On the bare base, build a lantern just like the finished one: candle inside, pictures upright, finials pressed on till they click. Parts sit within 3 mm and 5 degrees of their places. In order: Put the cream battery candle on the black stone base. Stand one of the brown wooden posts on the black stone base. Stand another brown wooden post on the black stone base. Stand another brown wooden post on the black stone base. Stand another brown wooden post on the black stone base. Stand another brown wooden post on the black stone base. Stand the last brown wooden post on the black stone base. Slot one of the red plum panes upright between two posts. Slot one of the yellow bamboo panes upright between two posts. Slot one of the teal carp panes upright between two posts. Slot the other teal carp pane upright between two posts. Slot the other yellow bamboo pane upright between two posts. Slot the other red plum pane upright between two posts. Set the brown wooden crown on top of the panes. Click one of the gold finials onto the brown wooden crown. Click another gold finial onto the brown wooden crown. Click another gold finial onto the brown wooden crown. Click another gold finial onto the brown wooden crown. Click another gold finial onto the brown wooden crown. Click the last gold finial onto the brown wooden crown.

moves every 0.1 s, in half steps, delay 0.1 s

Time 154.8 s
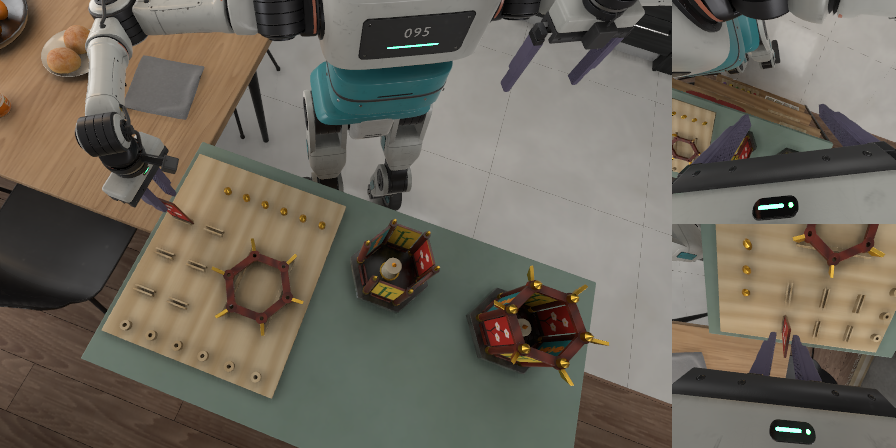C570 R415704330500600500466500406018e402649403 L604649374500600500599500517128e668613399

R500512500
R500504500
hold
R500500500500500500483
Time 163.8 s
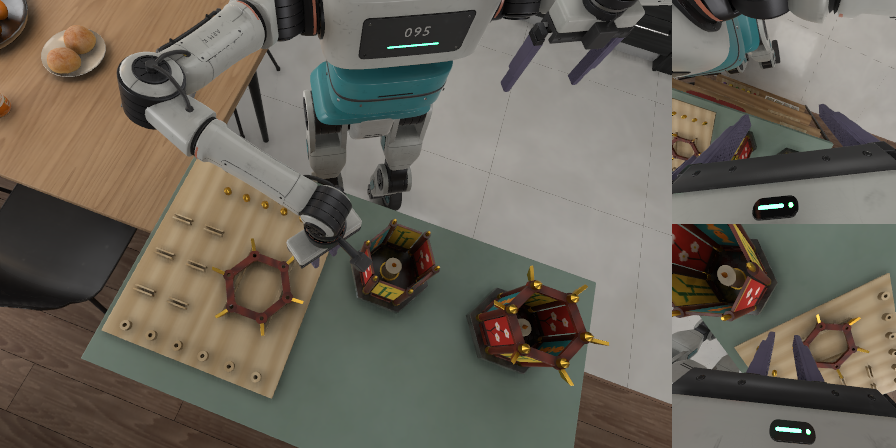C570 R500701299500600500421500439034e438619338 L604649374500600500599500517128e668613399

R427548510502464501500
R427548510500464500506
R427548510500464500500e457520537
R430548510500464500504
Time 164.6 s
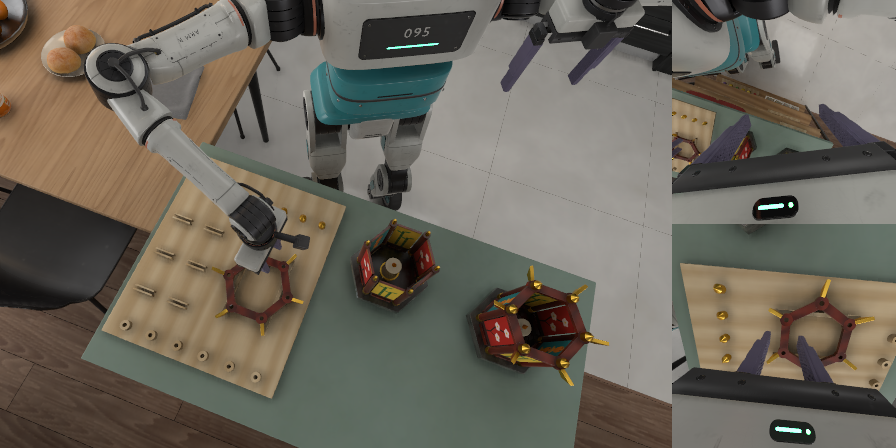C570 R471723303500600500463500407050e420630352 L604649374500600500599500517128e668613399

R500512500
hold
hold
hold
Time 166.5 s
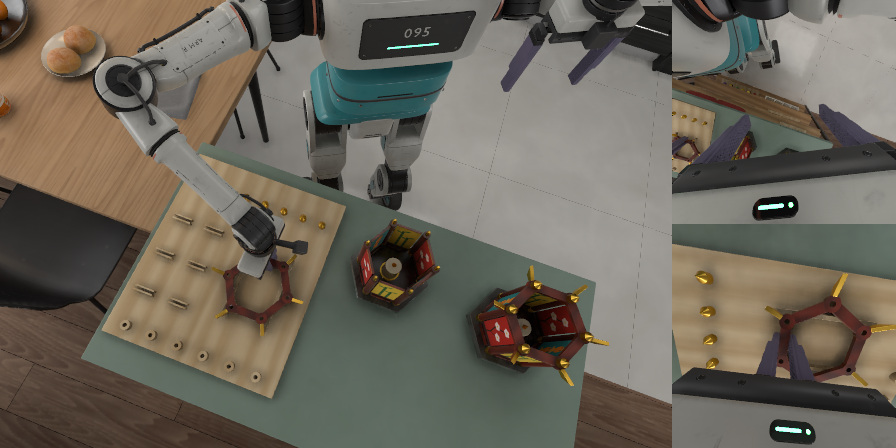C570 R471732303500600501466500406017e421634349 L604649374500600500599500517128e668613399

R500470500
R500442500
R502418501e487472518
R507402501e492464515
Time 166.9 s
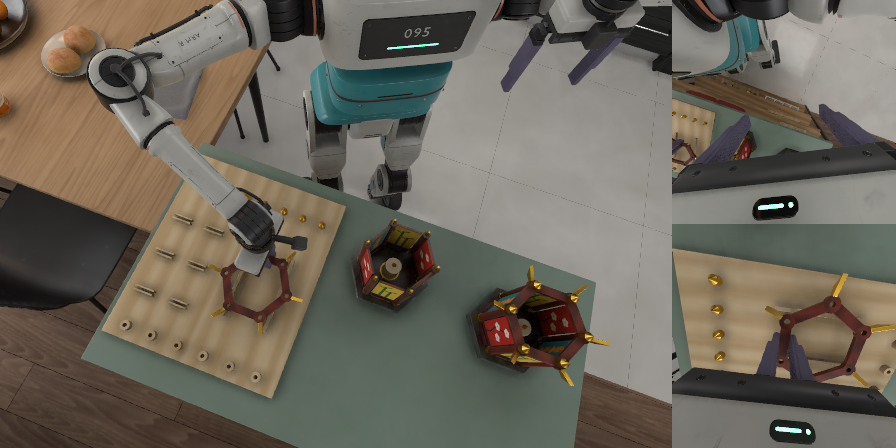C570 R471723303500600500466500406017e420632351 L604649374500600500599500517128e668613399

R517398502500500500500e501462508
R531400504
R547404504
R563416507
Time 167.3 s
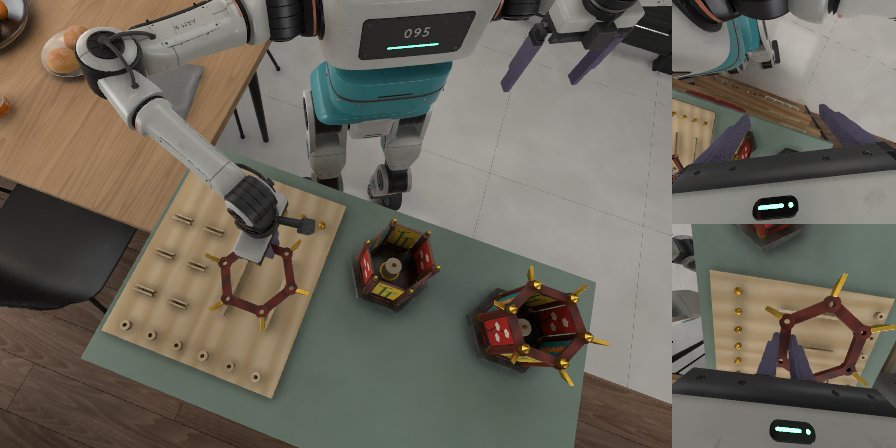C570 R476701304500600500466500406017e419624353 L604649374500600500599500517128e667613399

R580430509
R591448511
R599462512e564462458
R604472512e571464459
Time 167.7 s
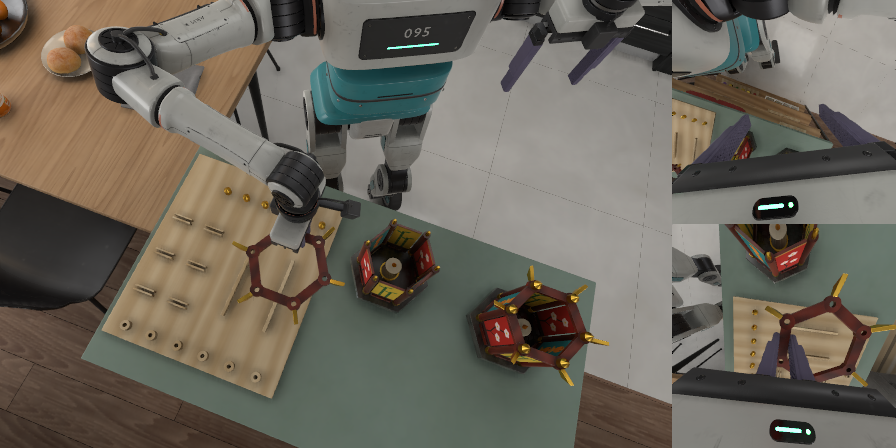C570 R491688305499600500466500406017e429616346 L604649374500600500599500517128e667613399

R607478512e575470460
R607480512e580476464
R604480512e583478469
R606482513e585482473
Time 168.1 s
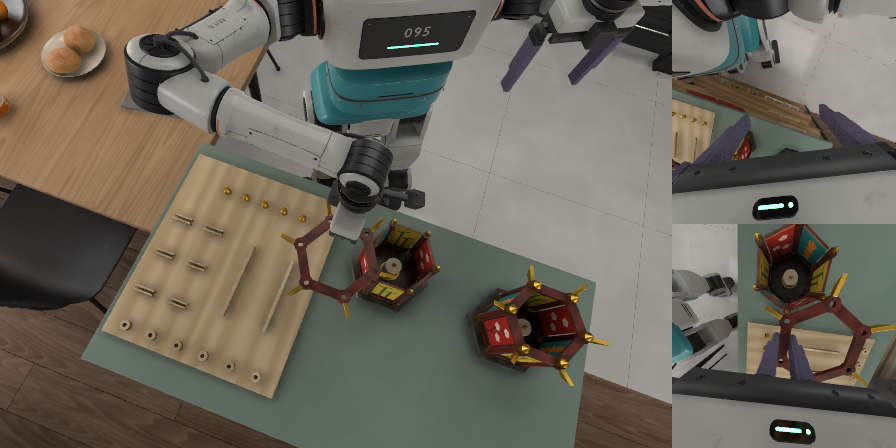C570 R515682308499600500466500406017e446609337 L604649374500600500599500517128e668613399

R606486513e589484477
R604498512
R596508509
R570524508
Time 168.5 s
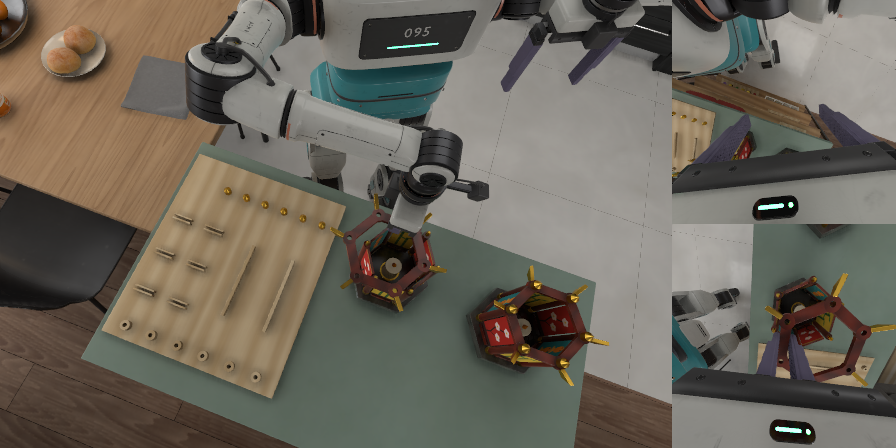C570 R541680312499600501466500406017e467606332 L604649374500600500599500517128e667613399

R543536506
R520534502
R506524500
R500512500
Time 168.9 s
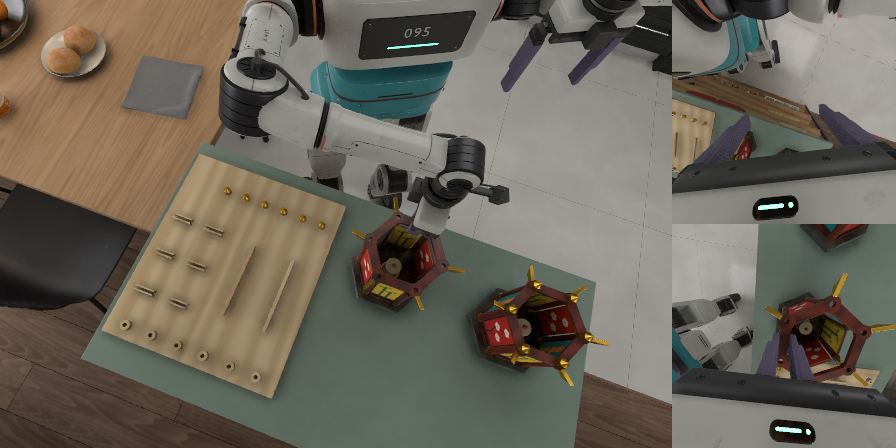C570 R549687313500600500466500406017e477609330 L604649374500600500599500517128e667613399

R497504500
hold
hold
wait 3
R499504502
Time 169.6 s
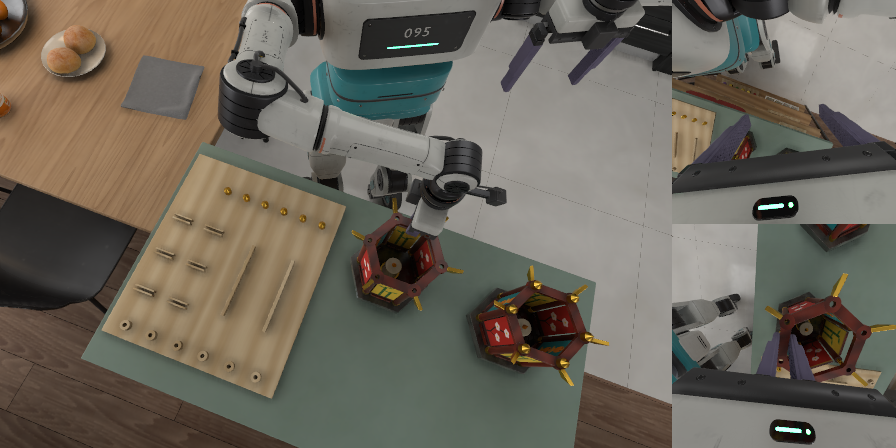C570 R549688313500600500466500406017e477610329 L604649374500600500599500517128e668613399

R499508504
R500510503500500503500
R500508500
R500510500500500500500
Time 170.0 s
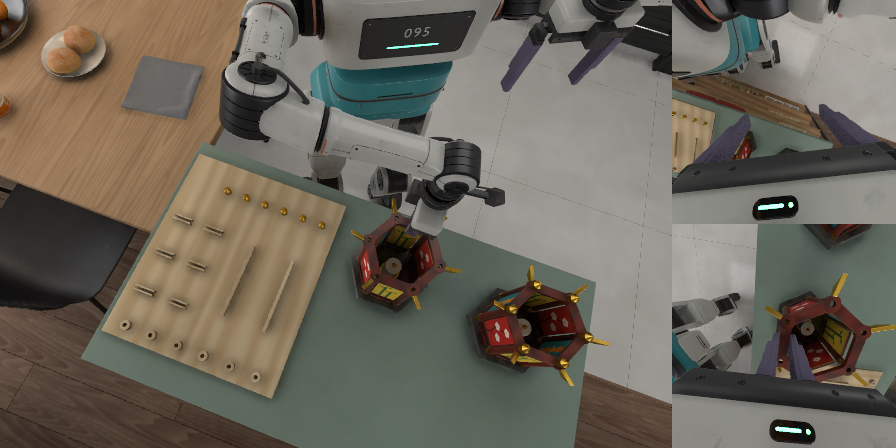C570 R549690313499600501466500406017e477610329 L604649374500600500599500517128e668613399

R500512500
R500514500
R500516500
R499516502
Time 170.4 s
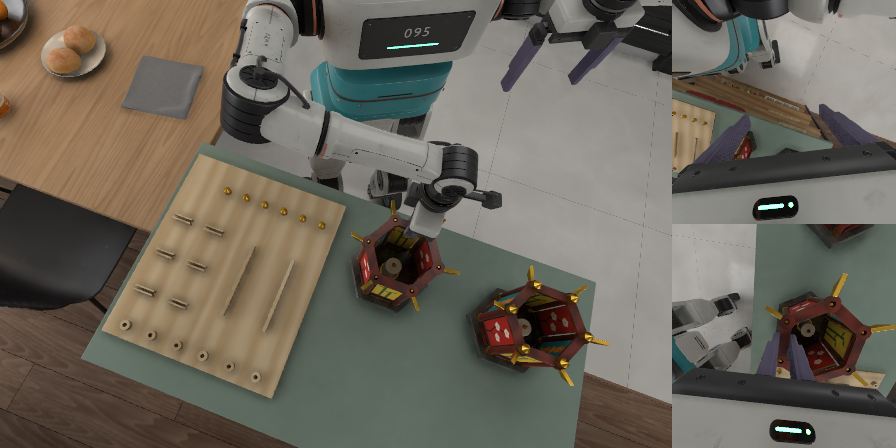C570 R549693313499600501466500406017e477611329 L604649374500600500599500517128e668613399

R500512500
R500506500
R500502500
hold
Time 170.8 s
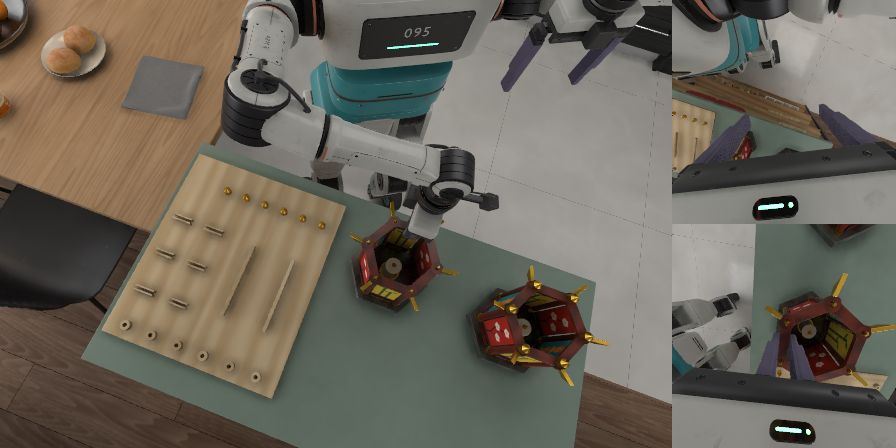C570 R549695313499600500466500406017e477613328 L604649374500600500599500517128e668613399

hold
R500502500500500500516
hold
hold
hold
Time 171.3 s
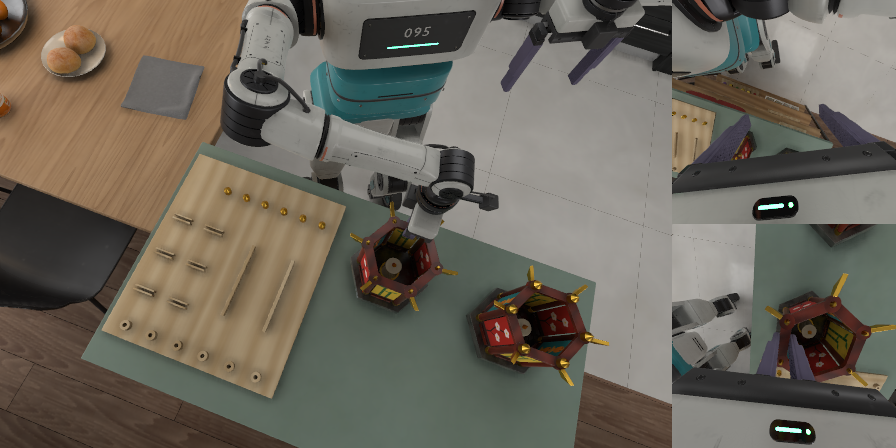C570 R549695313500600500466500406017e477613328 L604649374500600500599500517128e668613399

hold
hold
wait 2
R500486500
R498472499
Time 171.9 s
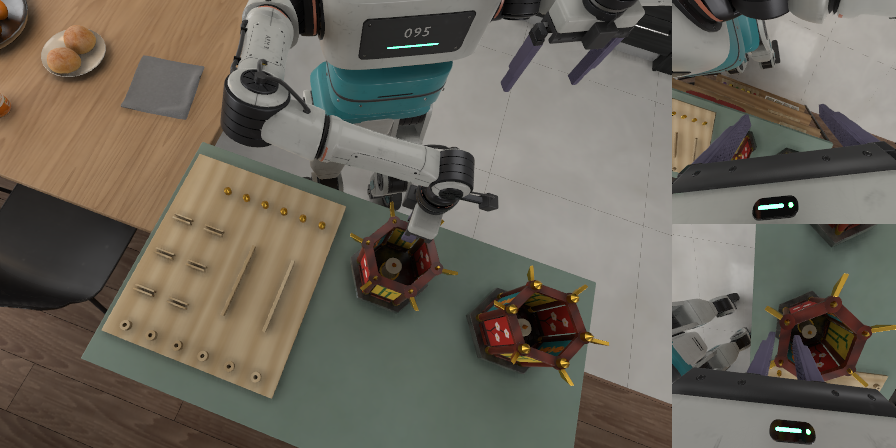C570 R549695313499600500466500406033e477613328 L604649374500600500599500517128e668613399

R492454501500498500500
R482440505500496500500
R463448512500494500500e463468515
R442466521500494500503
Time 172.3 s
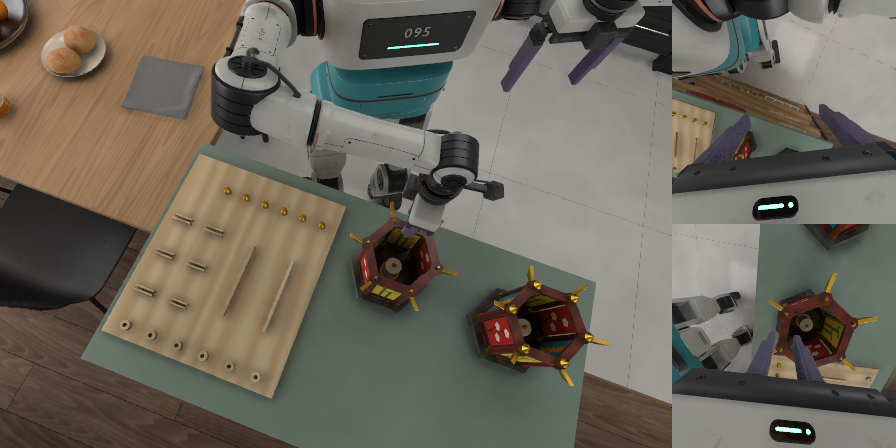C570 R546684314500600500468500405033e474609330 L604649374500600500599500517128e668613399

R422490525500494500500
R410508527502492501504
R405526529502492501500
R408538529502492501500
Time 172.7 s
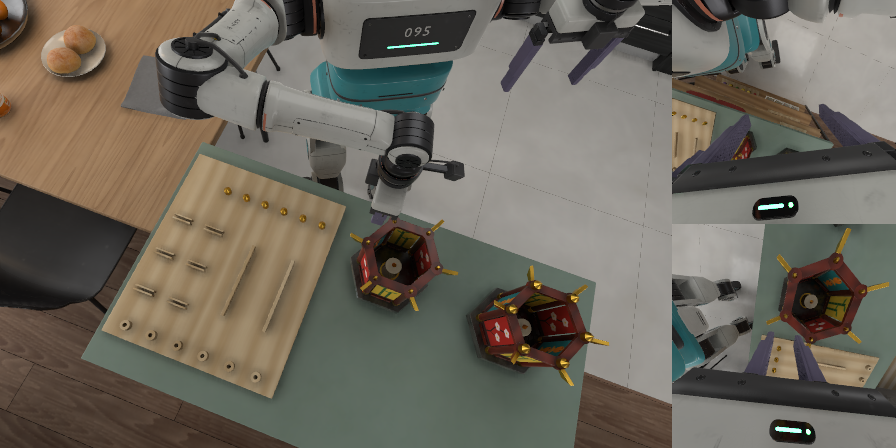C570 R531682319500600500472500404037e458606334 L604649374500600500599500517128e668613399

R414552528502492501500
R422564525502494501503e431530527
R436576521502494501500
R450584515500492500500
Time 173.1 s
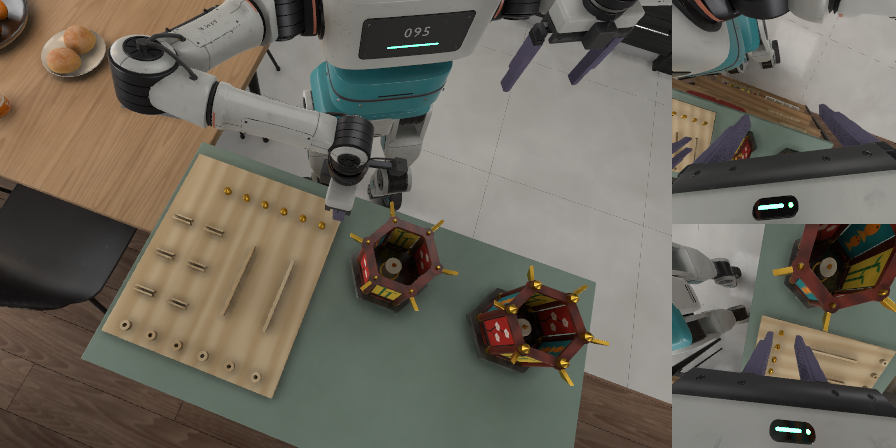C570 R510695325500600500478500402040e439612340 L604649374500600500599500517128e668613399

R464594511500492500500
R475596507500494500500
R486586504499494502500e502534489
R495572503499494502500e509526487
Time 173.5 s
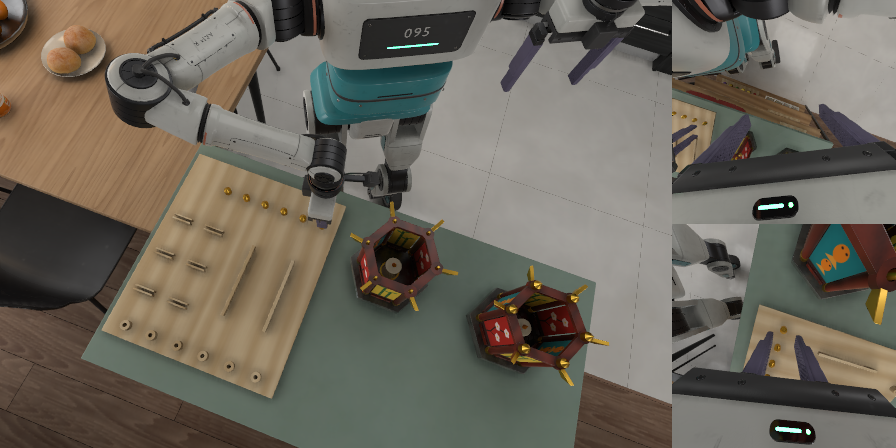C570 R502716327500600500484500401040e433623341 L604649374500600500599500517128e668613399

R499550502e509520489
R498528499
R500510500
hold
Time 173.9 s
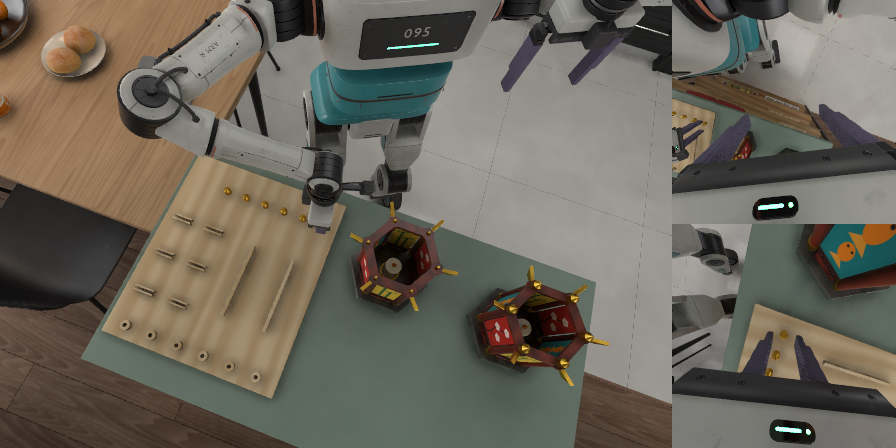C570 R502726328500600500486500401040e435627338 L604649374500600500599500517128e668613399

hold
hold
hold
R500508500501498498500
R500516500501498498493
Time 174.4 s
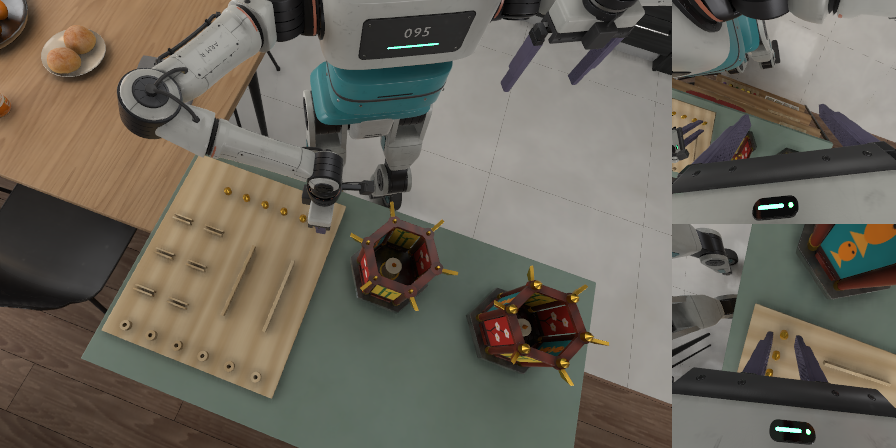C570 R502726328500600500486500401040e435627338 L604649374500600500599500517128e668613399

R498528499
R501534498500500500490
R501528498
R500518500
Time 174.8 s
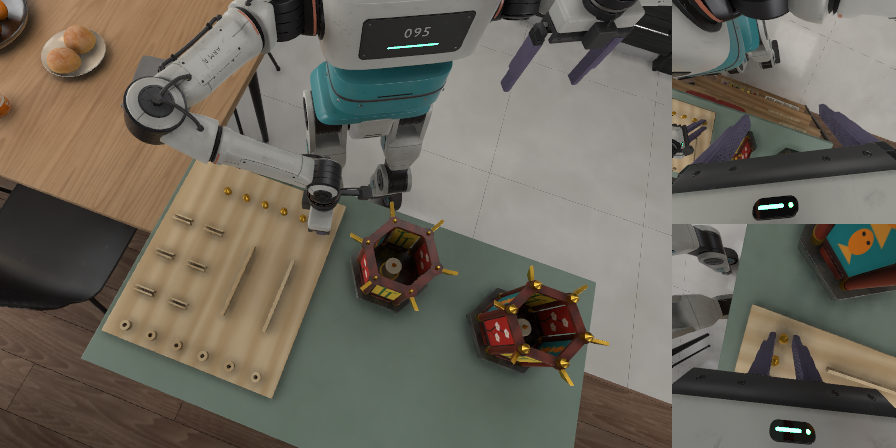C570 R502732328500600501487501401030e435630337 L604649374500600500599500517128e668613399

R500508500
hold
hold
R500500500500500500470
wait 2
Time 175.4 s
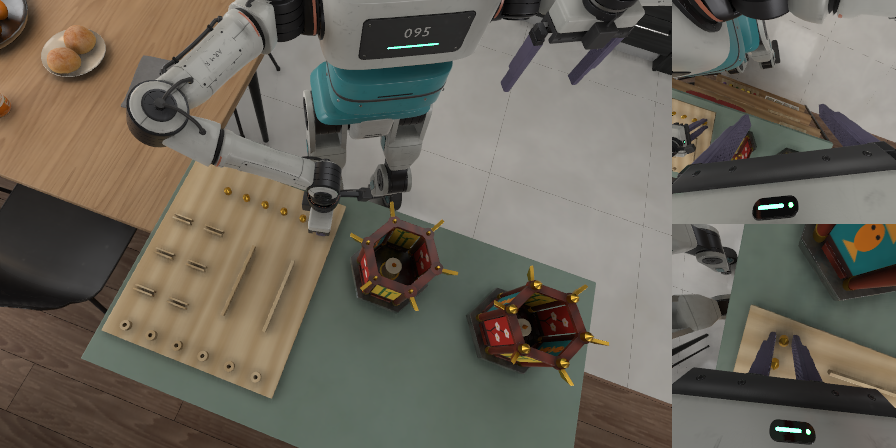C570 R502734328500600500487500401030e436632337 L604649374500600500599500517128e668613399

hold
hold
hold
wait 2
R500488500
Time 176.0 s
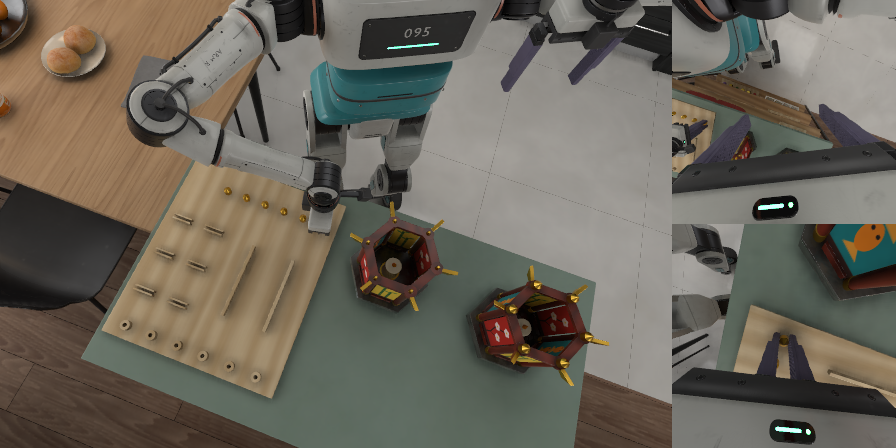C570 R502734328500600500487500401017e436632337 L604649374500600500599500517128e668613399

R500472500
R500448500
R500424500e487460515
R500408500e490452518
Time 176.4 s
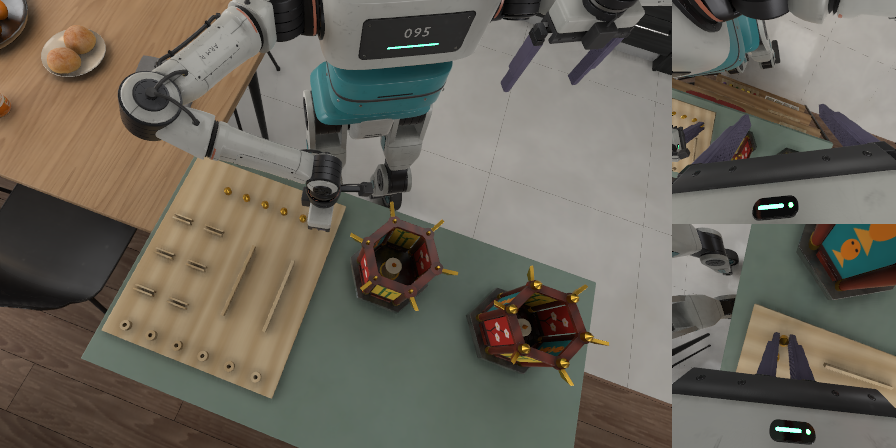C570 R502725327500600500487500401017e434629339 L604649374500600500599500517128e668613399

R504400498e488452519
R511398494e498456514
R519400487e510456506
R534408479e531458492
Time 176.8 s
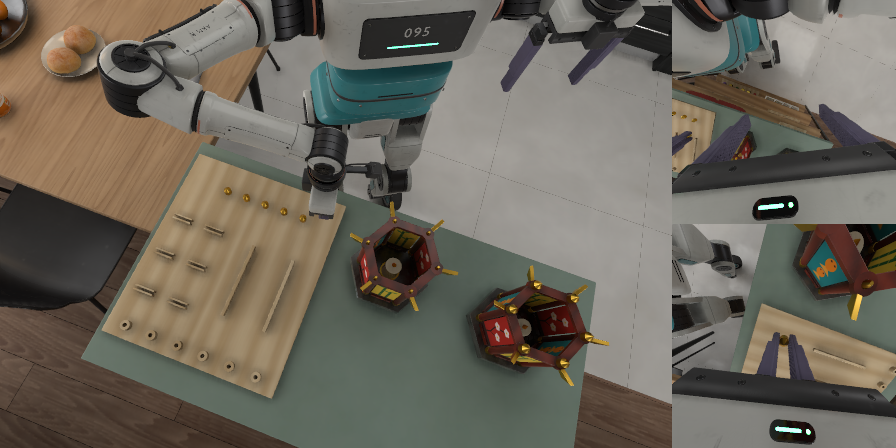C570 R504703327501600500487500401017e432619343 L604649374500600500599500517128e668613399

R550418470e548460481
R565436459e563464473
R575452451
R583468448
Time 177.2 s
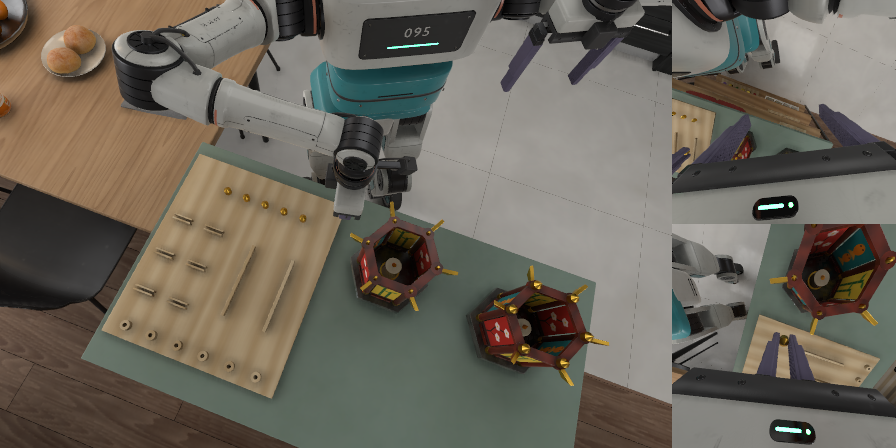C570 R516686319500600501487501401017e442610339 L604649374500600500599500517128e667613399

R587482446
R589492445
R589496445
R589498445
